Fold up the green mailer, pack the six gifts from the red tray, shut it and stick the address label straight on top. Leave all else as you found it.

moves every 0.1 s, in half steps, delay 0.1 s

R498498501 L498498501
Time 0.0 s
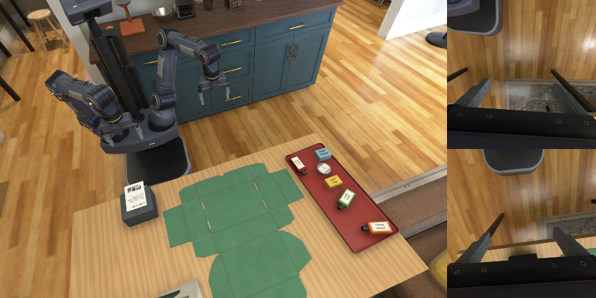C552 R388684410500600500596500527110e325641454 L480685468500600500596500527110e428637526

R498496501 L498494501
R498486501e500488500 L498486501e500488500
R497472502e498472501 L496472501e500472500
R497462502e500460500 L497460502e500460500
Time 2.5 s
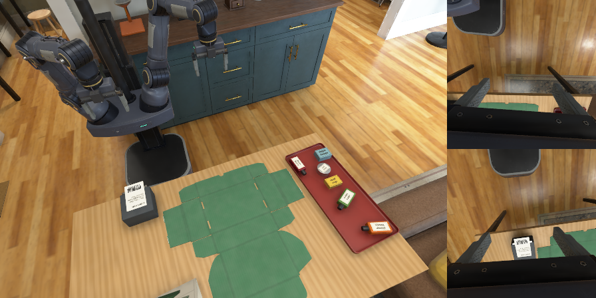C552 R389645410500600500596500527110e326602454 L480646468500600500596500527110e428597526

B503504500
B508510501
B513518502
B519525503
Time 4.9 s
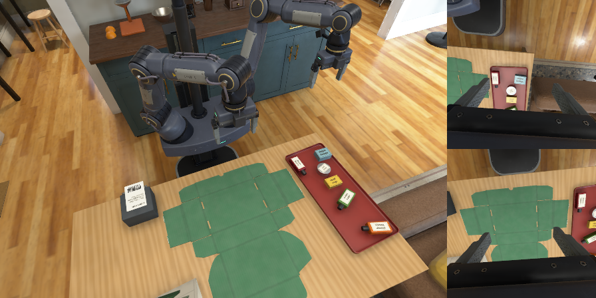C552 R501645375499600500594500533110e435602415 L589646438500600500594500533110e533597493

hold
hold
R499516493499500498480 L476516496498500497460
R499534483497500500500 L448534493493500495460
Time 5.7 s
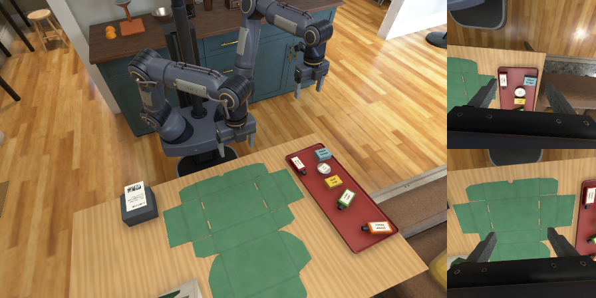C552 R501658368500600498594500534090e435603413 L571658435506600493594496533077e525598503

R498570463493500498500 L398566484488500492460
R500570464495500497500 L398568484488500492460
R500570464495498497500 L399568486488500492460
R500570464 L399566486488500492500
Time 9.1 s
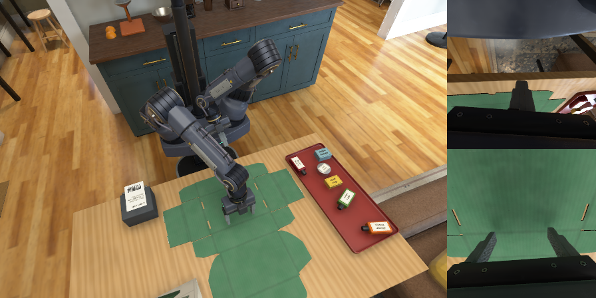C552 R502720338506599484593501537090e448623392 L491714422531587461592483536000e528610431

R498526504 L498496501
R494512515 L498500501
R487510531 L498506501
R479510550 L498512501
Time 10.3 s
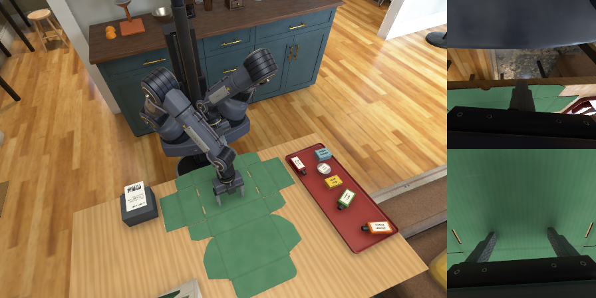C552 R493725361507598482593500538090e444612403 L490720422531587461592483536000e524615425

R495510509
L500500500
hold
hold
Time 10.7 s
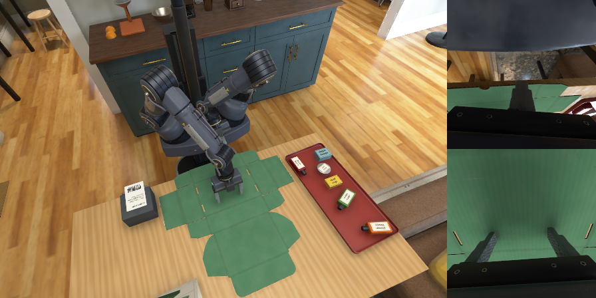C552 R492726363507598483593500538090e444611404 L490721422531587461592483536000e523615424

hold
R495500504 L500504500
R495490504502500503500 L500510500500498500500
R484482502516500508500 L500514497
R473480501533502512500 L499518496
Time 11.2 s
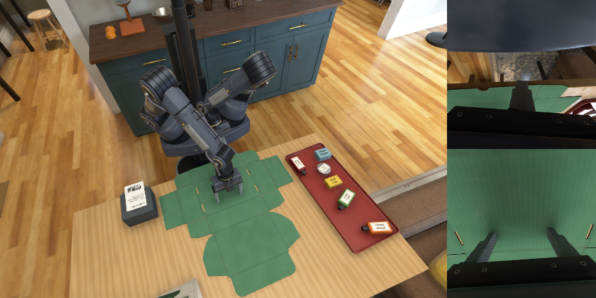C552 R492725363506599484593501537090e443611403 L491722422532587462591483537000e523616423

R459488497551504518500 L499520496
R453496499560504521500 L500520497
R463506502549502517500 L502520496500498500500
R476514502533502512500 L502522496
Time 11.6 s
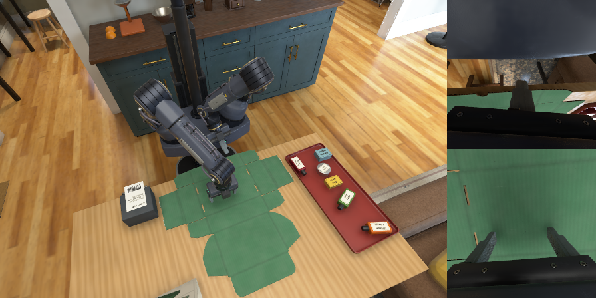C552 R486722362495599511593500536090e439618392 L491726421532587462591483537000e520619419

R488520502516500508500 L502522496
R496522501 L502518496
R500516503500500500500 L504510492
L505504483
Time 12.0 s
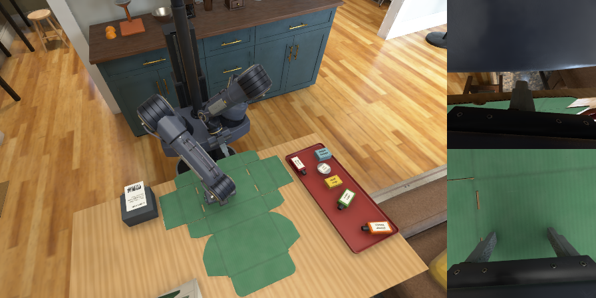C552 R481725362488594532594500535090e441625386 L491731419532587462591483538000e518623415

L508500481
L506494482
L504478489
L502462493498500501500
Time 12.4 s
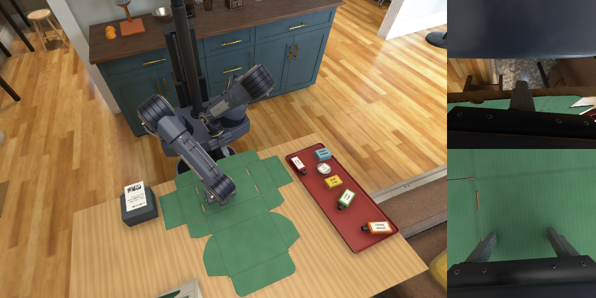C552 R481725362488594532594500535090e441625386 L492731416532587462591483538000e522623416

L503448490491502502500e533462545
L505442483484504505500
L509440473477506510500
L514444460477506513500
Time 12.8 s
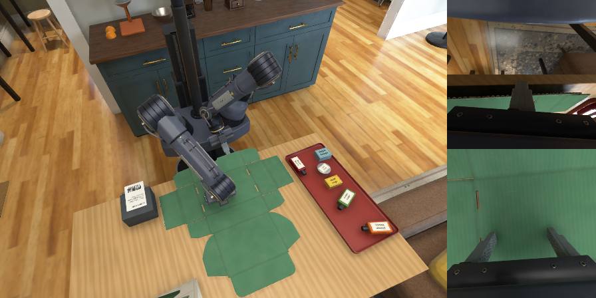C552 R481725362488594532594500535090e441625386 L493722414530585457592487537000e528616425

L518454449483504511500
L520466445492502509500
L521480440499502506500
L523494438504502505500
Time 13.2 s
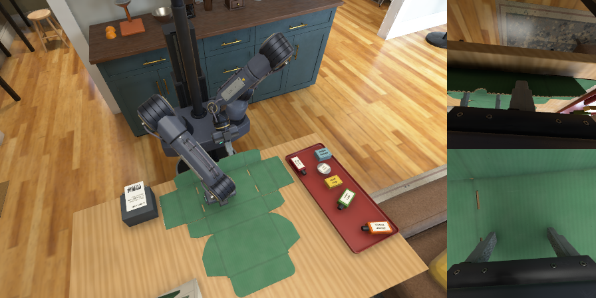C552 R481725362488594532594500534090e441625386 L496713405522582448593498536000e540609440

L523508438511500504500
L520520445518500506500
L515526455523500510500
L512528467526500510500e531534475
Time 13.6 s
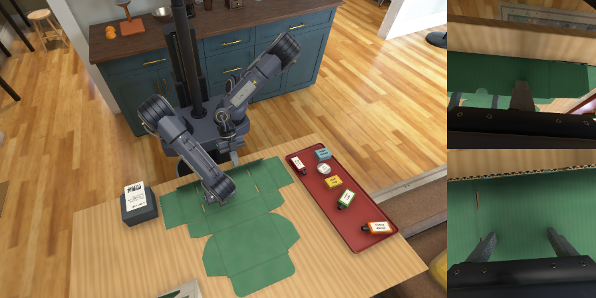C552 R481725362488594532594500534090e441625386 L501714391517587455594500535000e546612441

L510528477526500510500
L506528482525500508500
L508532484521500507500
L506532485515500506500
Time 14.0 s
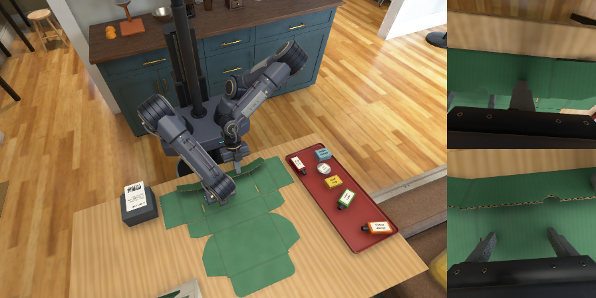C552 R481725362488594532594500534090e441625386 L503718387510596472594500535000e552618437

hold
L504526489
hold
hold
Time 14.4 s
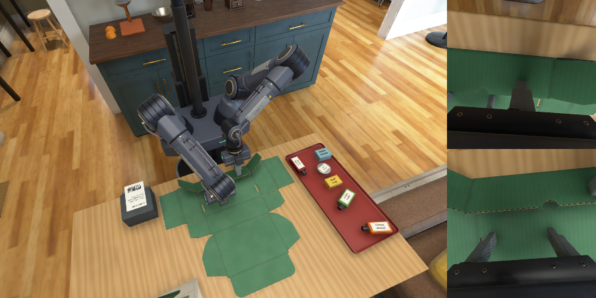C552 R481725362489594532594500534090e441625386 L503719386508597478594500534000e553621435

hold
L501502502496498498500
L497482510492498496500
L498460514489500496500
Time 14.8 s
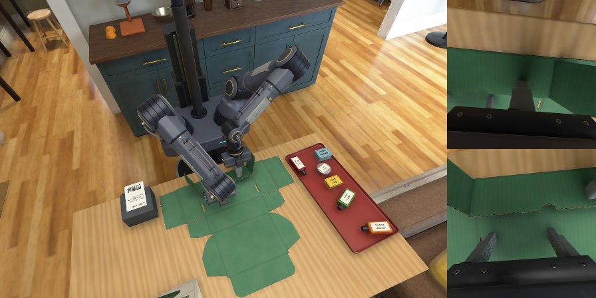C552 R481725362488594532594500534090e441625386 L503721386508597478594500535000e553621435

L501440517489500496500
L506424513e500462561
R498512504 L518422503e509472562
R498496504 L554448478506500501500
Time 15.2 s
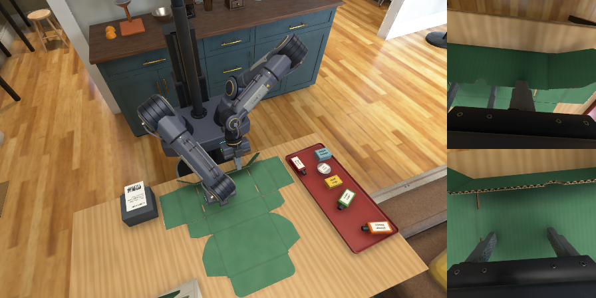C552 R481725362488594532594500534090e441625386 L503711388510595472594500535000e552613444

R500478497496498498500 L588480453510500503500
R518472465475500492500 L603494440514500504500
R538480432455500485500 L601498440514500504500e543538486
R550490406440502479500 L589506439514500504500e538546470
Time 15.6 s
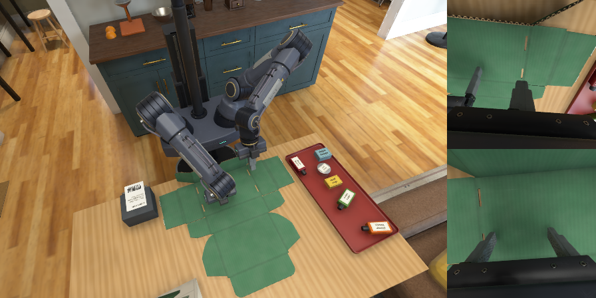C552 R483722359490596526594500534090e440622388 L520702380508597478594500535000e558615451

R554492401437502476500 L578518438512502503500e529552456
R545492415445502480500 L569530432514502504500e522562441
R531492442462500487500 L559540430514500504500e515568432
R516496469478500492500 L551546429514502504500e504572425
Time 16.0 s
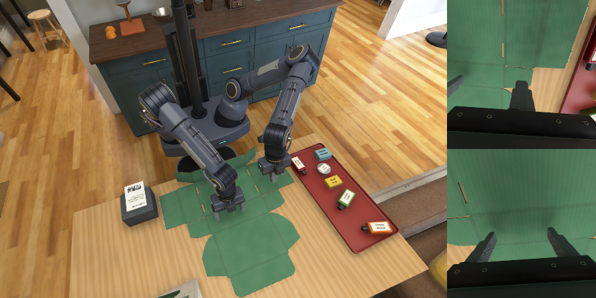C552 R493720340505599485594500533090e443618393 L538706366504599488594500534000e565626442

L542548431512502503500e494572425
L532540444510502503500
L522528460508502501500
L511514478
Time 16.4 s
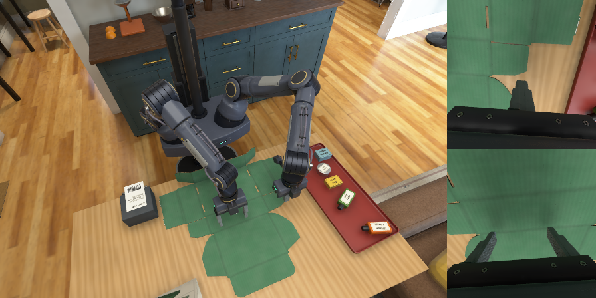C552 R496720336509597475594500533090e444618395 L548715351500600498594501533000e565641428

L501504492
R498498501
hold
L497498502
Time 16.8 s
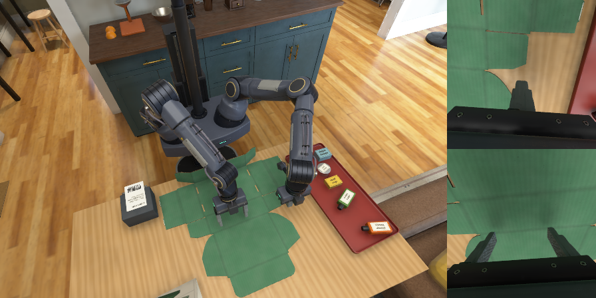C552 R496720336509597475594500533090e444618395 L550718348500600500595500533000e563644424

hold
B504500501
B516499503
B530499505
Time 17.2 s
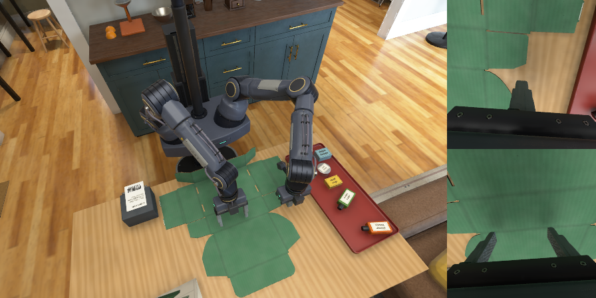C552 R496719335509596475594500533090e444618394 L550717348500600500594500533000e564644424

B537499507
B534499506
B521499504
hold
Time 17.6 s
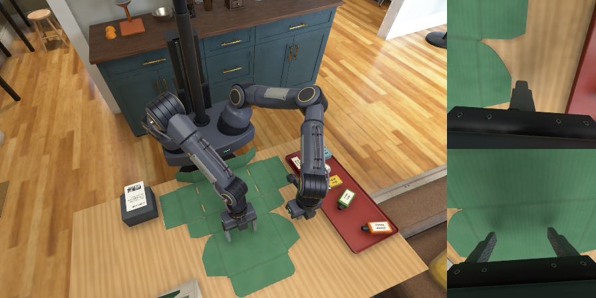C552 R503720321509597476594500535090e450618381 L557718335500600500594500534000e568644412

hold
hold
hold
hold
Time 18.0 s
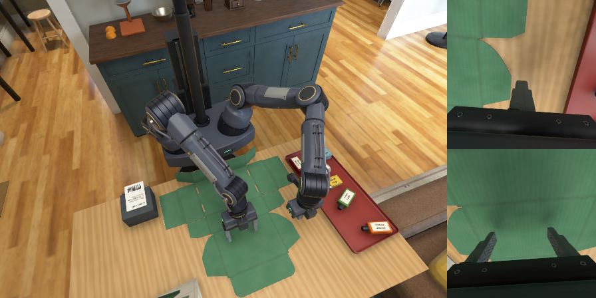C552 R503720322509597475594500535090e450617380 L557717335500600500594500535000e569643411

hold
hold
R497516500 L497508500
R496534498500502500500 L498518497
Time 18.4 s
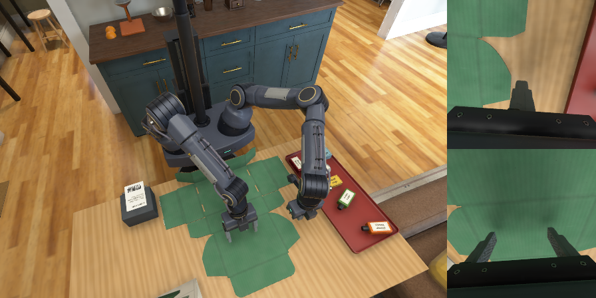C552 R503720321509597476594500535090e451618379 L557718335500600500594500535000e569644411

R494538499 L498522497500502500500
R496528501 L498520497
R497514502 L497512500
L497504500
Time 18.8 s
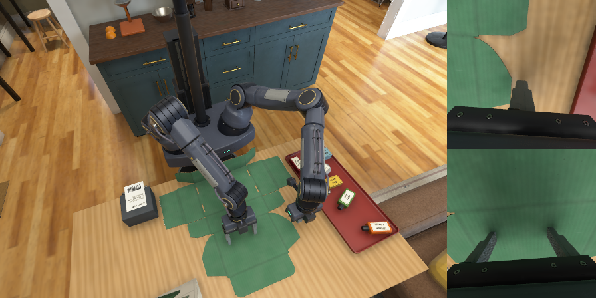C552 R503725321509596475594500534090e452620378 L557722334500600500594500534000e569646410

hold
hold
L500506500
L500514500
L500518500
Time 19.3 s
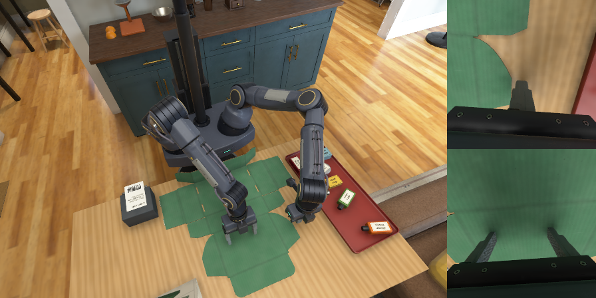C552 R503725321509596475594500534090e453620378 L556723334500600500594500534000e569646409

L497516500
L492510499
L485502497
L482498494
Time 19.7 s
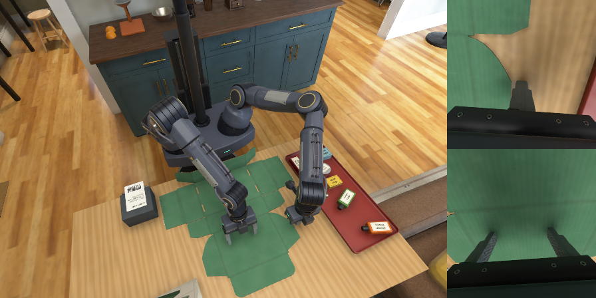C552 R503725321509596475594500534090e453620378 L556727334500600500594500534000e569648408

L483498495
L490498497
L490496497
L488482497498500504500
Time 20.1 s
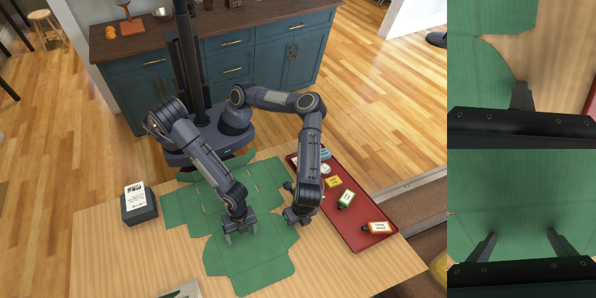C552 R503725321509596475594500534090e453620378 L554727333501600500594499534000e568648407

L481464495496500511500
L473454491492502519500
L464456490490502526500e517502515
R500514503 L454460488488502533500e522512515
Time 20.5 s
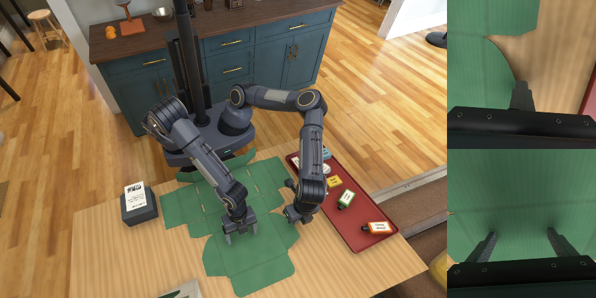C552 R503725321509596475594500534090e452620378 L553722333497600499594503534000e569646409

L450466486487502538500e525520516
L468470492485502542500
R500512503 L497470500487500544519
R496494508 L516478498488502540500
